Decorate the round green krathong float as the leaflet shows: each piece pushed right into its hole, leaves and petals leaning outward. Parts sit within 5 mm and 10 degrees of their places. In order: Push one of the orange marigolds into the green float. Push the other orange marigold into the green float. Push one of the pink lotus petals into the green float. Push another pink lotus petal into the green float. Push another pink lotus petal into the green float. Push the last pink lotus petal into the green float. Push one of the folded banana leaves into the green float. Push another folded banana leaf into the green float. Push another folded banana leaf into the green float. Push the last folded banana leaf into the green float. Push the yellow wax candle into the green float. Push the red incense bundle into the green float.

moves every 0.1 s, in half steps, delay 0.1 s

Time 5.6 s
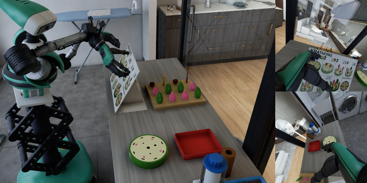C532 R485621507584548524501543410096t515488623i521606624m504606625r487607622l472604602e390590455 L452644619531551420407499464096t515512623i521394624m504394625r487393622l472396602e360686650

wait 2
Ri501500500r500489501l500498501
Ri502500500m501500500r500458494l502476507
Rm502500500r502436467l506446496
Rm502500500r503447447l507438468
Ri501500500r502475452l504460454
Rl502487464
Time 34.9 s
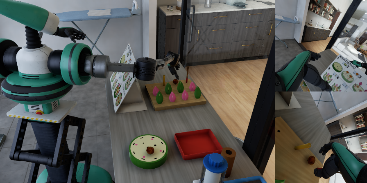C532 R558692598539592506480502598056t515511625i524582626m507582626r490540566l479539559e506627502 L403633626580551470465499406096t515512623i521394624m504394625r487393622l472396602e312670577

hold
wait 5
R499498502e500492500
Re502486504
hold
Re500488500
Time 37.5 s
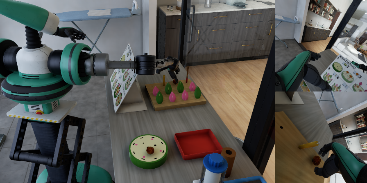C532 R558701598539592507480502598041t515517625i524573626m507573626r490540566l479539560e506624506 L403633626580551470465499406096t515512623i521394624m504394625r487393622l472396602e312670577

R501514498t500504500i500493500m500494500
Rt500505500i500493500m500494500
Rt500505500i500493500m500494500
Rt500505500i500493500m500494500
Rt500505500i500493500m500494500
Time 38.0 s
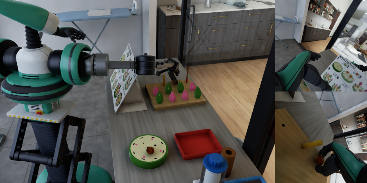C532 R558703598539592507480501598026t515523625i524565626m507565626r490540566l479539559e506625507 L403633626580551470465499406096t515512623i521394624m504394625r487393622l472396602e312670577

Rt500502499i500497499m500499499
R498500499t500507498i499496498m500498498l500500499
Rt501510498i499496498m499497498r500500497l500500497
hold
R500496500i499495499
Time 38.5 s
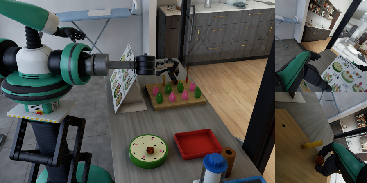C532 R558703598539592507480501598024t515524624i524564626m506563625r490540564l479539557e506625507 L403633626580551470465499406096t515512623i521394624m504394625r487393622l472396602e312670577

R500488500r500500497l501500498
R500480500l501501498
R500474500t500505499m500498499r500500497l500501498
R500470500r499501498l500501498
R496456499500498500500
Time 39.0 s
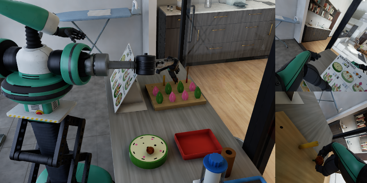C532 R558698598539592507480501598025t515524625i524563626m506563625r490540560l479540554e506623505 L403633626580551470465499406096t515512623i521394624m504394625r487393622l472396602e312670577

R488440496500496500500i499496499
R476428488500494500500
R463420483500490500500
R454422478500488500500t501507499
R446430477500490500500t501508498i500495498m500497499r500501499
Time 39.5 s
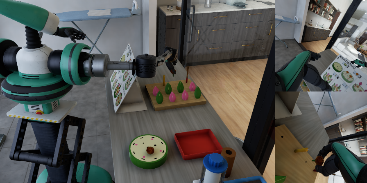C532 R550679595539592510473501596025t515524625i524563626m506563625r490541559l479541554e506620493 L403633626580551470465499406096t515512623i521394624m504394625r487393622l472396602e312670577

R448444478500492500500t501509498l500500499
R455460482499494502500r500501498
R475478490
hold
hold
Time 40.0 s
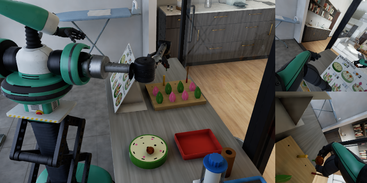C532 R541670592538592511469501595024t515524624i524563625m506563625r490542558l478541553e505620486 L403633626580551470465499406096t515512623i521394624m504394625r487393622l472396602e312670577

Rt501507499
Rt501506499m500498500r500500501
Rl500500501
Ri499496499 B499500497
Rr500500501 B495500488
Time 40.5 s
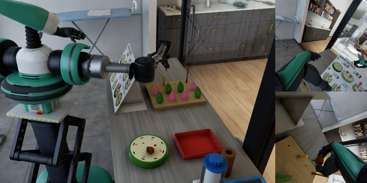C532 R542670591538592511469501595024t515524624i524563625m506563626r490542559l478541553e505620485 L403633626580551469465499406096t515512623i521394624m504394625r487393622l472396602e312670577

B489501475
B483502462
B478502451
B474503442
B471503434
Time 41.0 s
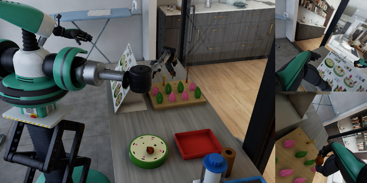C532 R550670555539592505484501599024t515524624i524564625m506563626r490542559l478541554e497620457 L419633611574551457451499413096t515512623i521394624m504394625r487393622l472396602e321670577

B468504428
B467504425
B467504425
B468504428
B470504432
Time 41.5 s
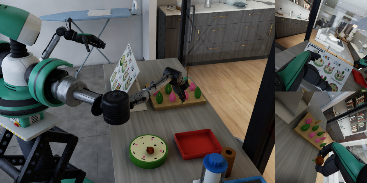C532 R550670489539592494512501599024t515524624i524564625m506563626r490542559l478541554e472620409 L439632579560552439429499430096t515512623i521394624m504394625r487393622l472396602e336670573

B473503439
B477502449
B483502460
B488501472
R502500504498500500500 B494500486
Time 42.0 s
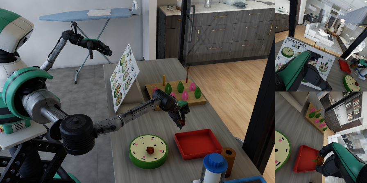C532 R541670448538592488529501596024t515524624i524564625m506563626r490542559l478541554e450620383 L447632556548551429418499443096t515512623i521394624m504394625r487393622l472396602e345670569

R502500504
hold
hold
hold
hold
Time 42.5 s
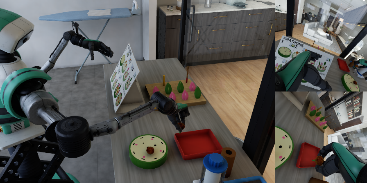C532 R540670447538592487530502595024t515524624i524564625m506563626r490542559l478541554e449620382 L448633556548551429417499444096t515512623i521394624m504394625r487393622l472396602e345670569

hold
hold
R498500502
R484504503500498500500
R468510506
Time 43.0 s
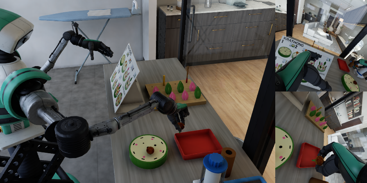C532 R539670448538592487529502596024t515524624i524564625m506563626r490542559l478541554e449620382 L448633556548551429417499444096t515512623i521394624m504394625r487393622l472396602e345670569

R447514511500494500500t500506499
R433516516500488500500
R421520519500486500500
R415524521500484500500t500507499i499495499m500497499l501500500
R413526519500482502500t500508499
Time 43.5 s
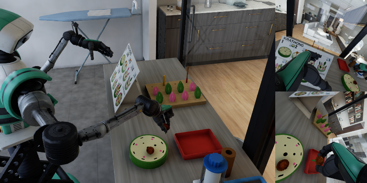C532 R521675453540591491519502598024t515524624i524563625m506563626r490542559l478541554e440620375 L448633556548551429417499444096t515512623i521394624m504394625r487393622l472396602e345670569

R415530519500482502500r500500499l501500499
R423536519500482502500e469504480
R433540516500484502500t500507499
R455540511500490500500
R476538504500494500500t501506499m500498499
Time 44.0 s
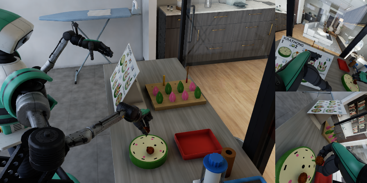C532 R502685457540591496505502600024t514524625i524563626m506563626r490542558l479541553e433620371 L448633556548551429417499444096t515512623i521394624m504394625r487393622l472396602e345670569

R490524501i499496499l500500501
Rr500500501
hold
hold
R502510504500500504500
